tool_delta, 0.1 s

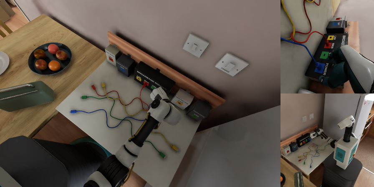R 167 702 310, 44 74 51, -76 0 65, 31, tips 15 15 124, 15 79 125, 6 43 74, -10 40 66, -22 39 59. Base. Camera 787, 6 91 41, 100 -7 0

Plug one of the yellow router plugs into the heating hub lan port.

R499491474514498516501t500499501i500500500m500500500r500500500l500500500 B500500500
